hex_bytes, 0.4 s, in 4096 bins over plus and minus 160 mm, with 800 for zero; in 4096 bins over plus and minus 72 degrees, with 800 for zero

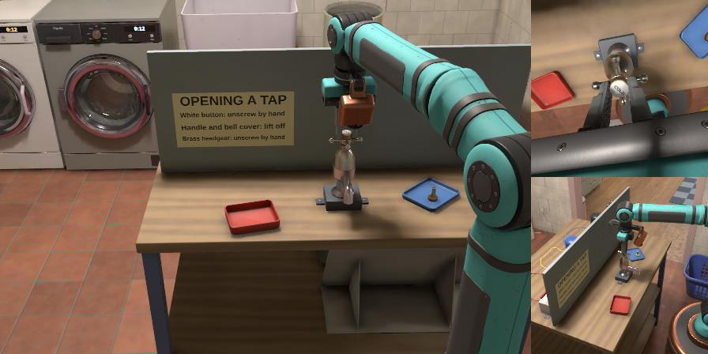R 173 603 1191, 1 100 0, 100 -1 7, 22. Camera 1646, -1 52 86, 100 2 0

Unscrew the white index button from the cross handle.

8007FE7D58037F9D329DE
